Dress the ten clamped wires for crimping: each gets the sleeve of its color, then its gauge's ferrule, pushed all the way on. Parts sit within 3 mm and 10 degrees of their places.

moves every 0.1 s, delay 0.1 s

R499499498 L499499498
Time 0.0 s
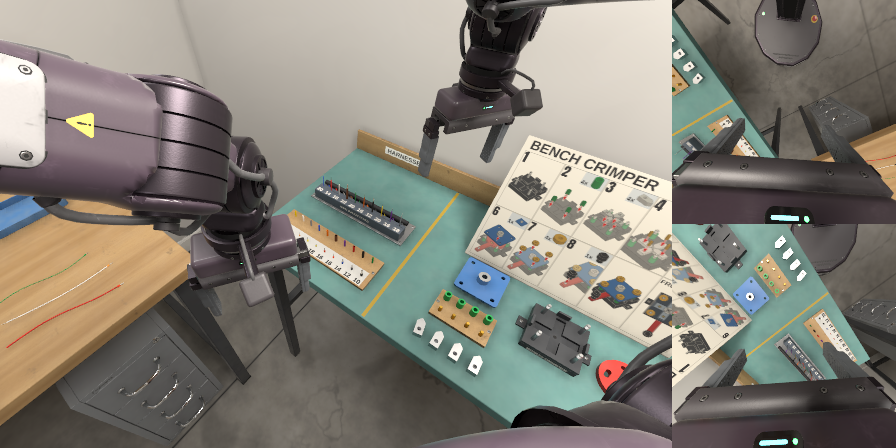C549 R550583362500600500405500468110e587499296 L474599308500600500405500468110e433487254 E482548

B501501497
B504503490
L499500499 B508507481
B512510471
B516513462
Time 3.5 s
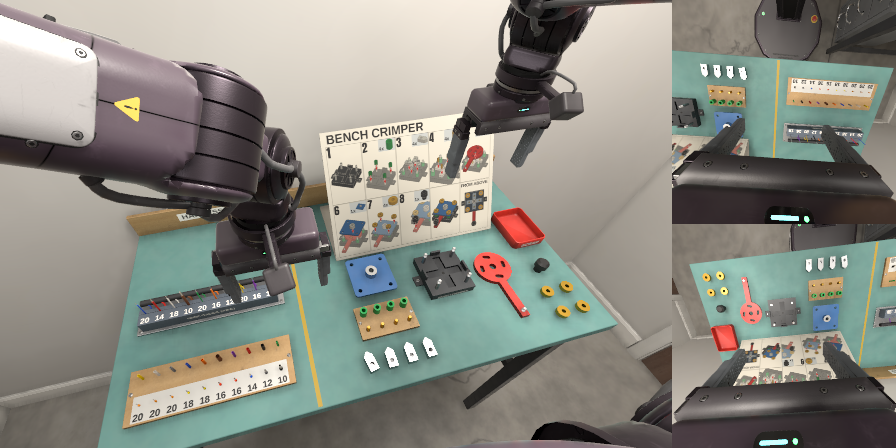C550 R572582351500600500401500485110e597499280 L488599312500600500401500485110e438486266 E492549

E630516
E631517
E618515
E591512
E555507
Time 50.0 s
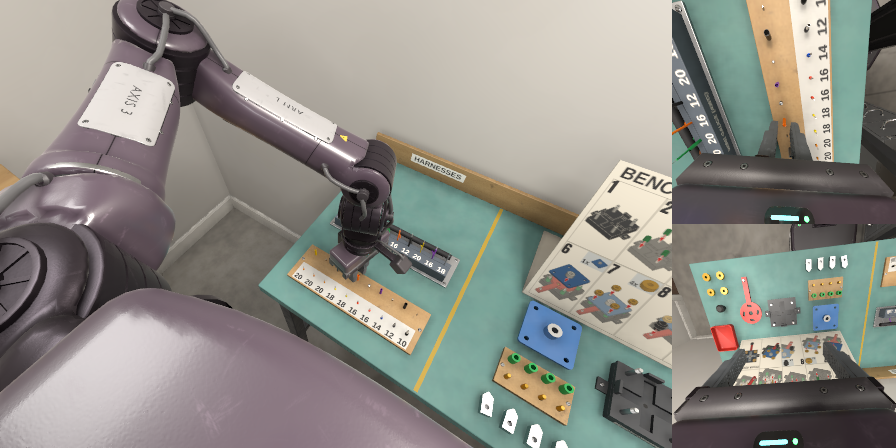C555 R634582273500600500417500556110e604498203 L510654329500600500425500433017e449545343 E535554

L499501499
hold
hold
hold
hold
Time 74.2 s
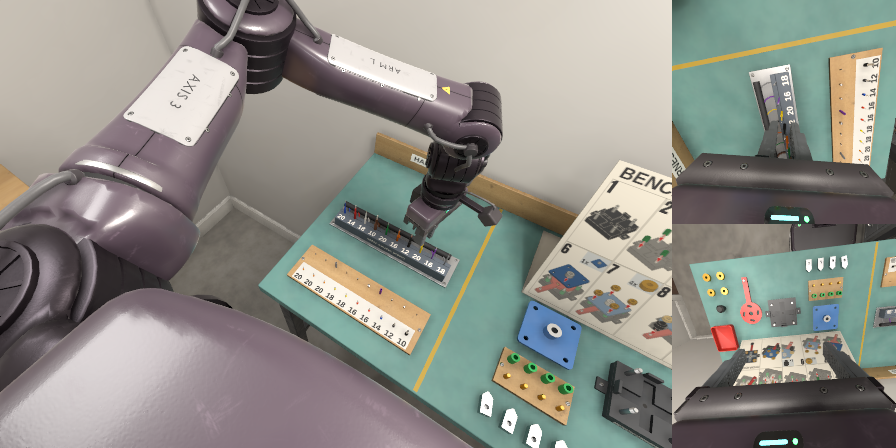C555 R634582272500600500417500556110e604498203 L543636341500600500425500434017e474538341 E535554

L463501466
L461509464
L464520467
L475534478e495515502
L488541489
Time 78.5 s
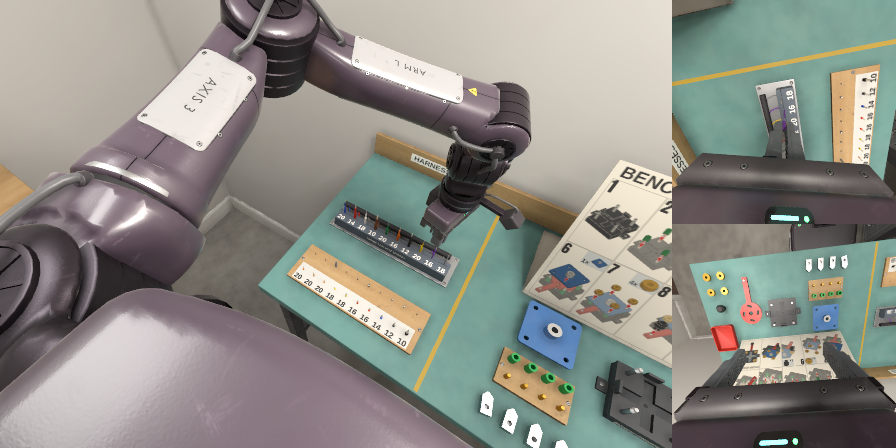C555 R634582272500600500417500556110e604498203 L550635339500600500425500434004e481539339 E535554

hold
hold
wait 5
L498501500
L498503500
L498504500
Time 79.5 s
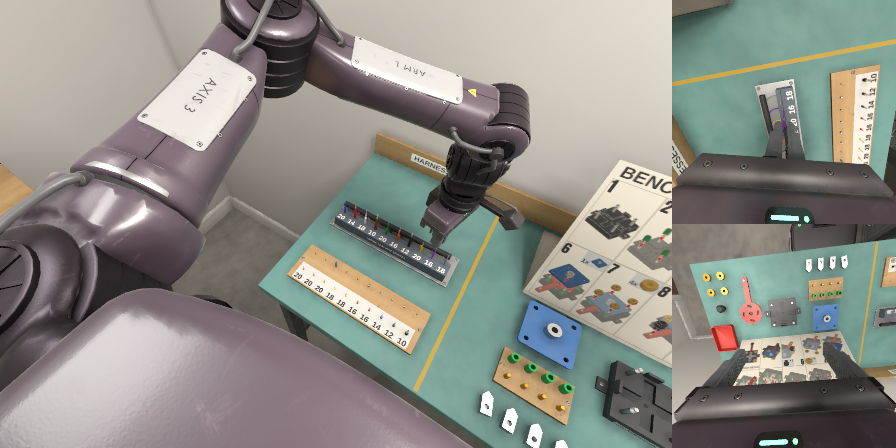C555 R634582272500600500417500556110e604498203 L550636339500600500425500434004e481539339 E535554

L499505499
L499507499
L498508500
L498505500
hold
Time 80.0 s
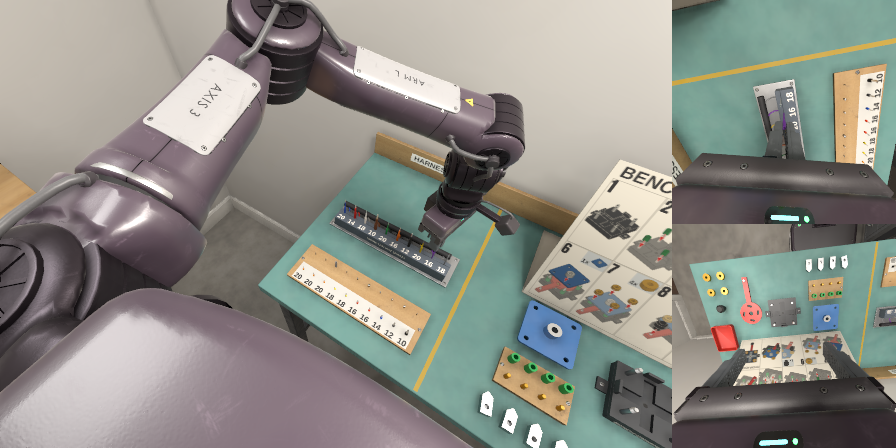C555 R634582272500600500417500556110e604498203 L550639339500600500425500434004e482541339 E535554

hold
L499503499
L499508500
L499513500
L498515500
L498513499
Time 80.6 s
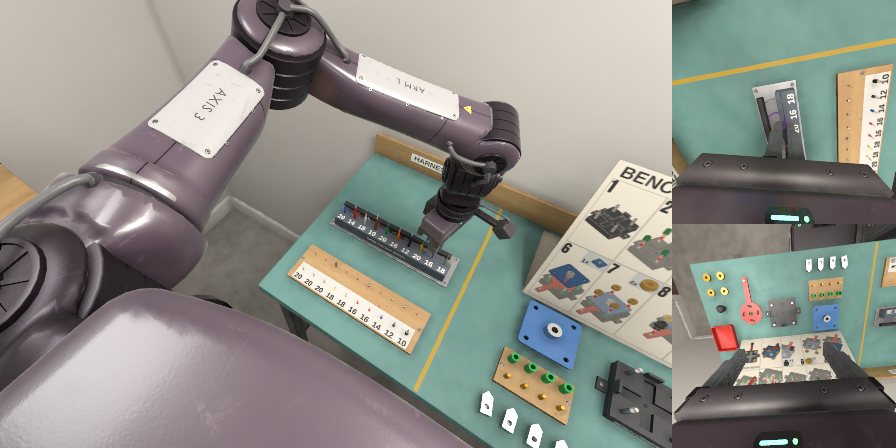C555 R634582272500600500417500556110e604498203 L551643339500600500425500434004e482543339 E535554

L498509499
L498506500
L499504500501500500513
hold
L499500499500500500500
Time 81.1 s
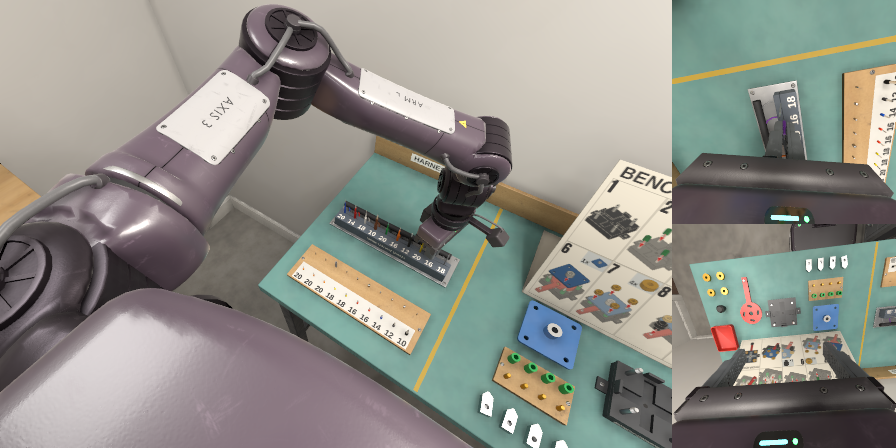C555 R634582272500600500417500556110e604498203 L551648339500600500425500434004e484546339 E535554

hold
hold
hold
hold
hold
L498493500
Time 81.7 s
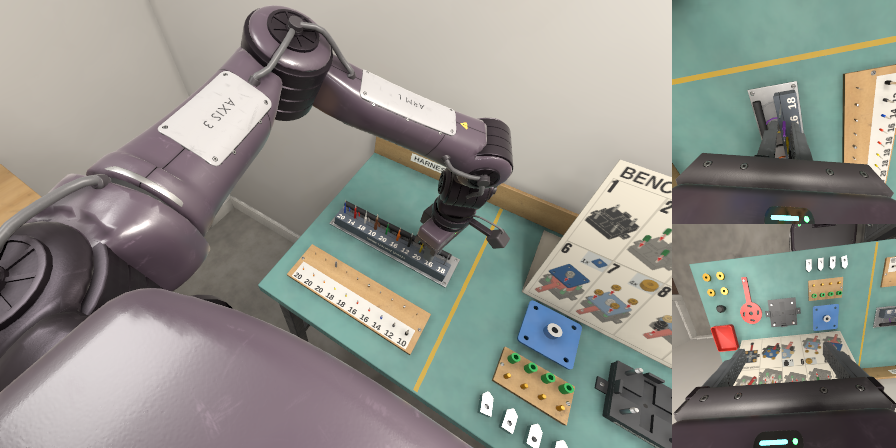C555 R634582272500600500417500556110e604498203 L551648339500600500425500434017e484546339 E535554

L498485500
L498474500e499484499
L497468499
L488475499
L477487499
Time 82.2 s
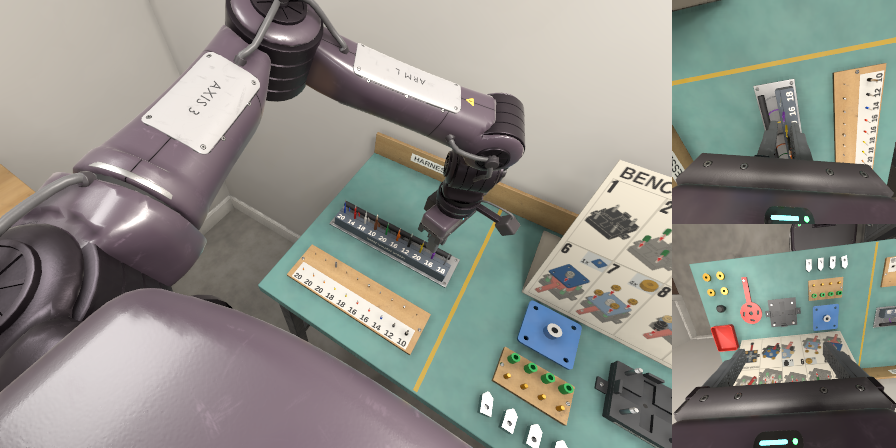C555 R633582272500600500417500556110e604498203 L550637339500600500425500434017e481539339 E535554

L463495499
L452499499
L446500498
L445499498
L445500498
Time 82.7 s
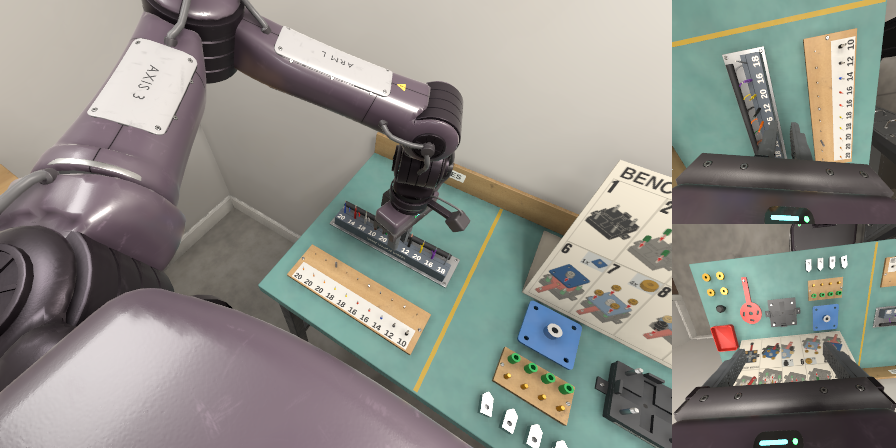C555 R634582272500600500417500556110e604498203 L524635338500600500425500434017e456537343 E535554

L446502497
L450511497
L456521498
L470534499e483514498
L485541499e500518502
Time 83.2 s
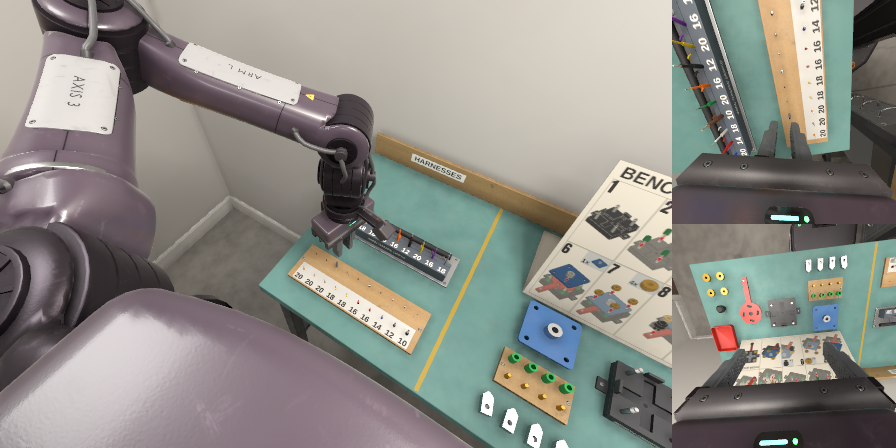C555 R634582273500600500417500556110e604498203 L501642337500600500425500434017e436540341 E535554

L494532500e503519502
L499518499e501514501
L500508499
L500503499
hold
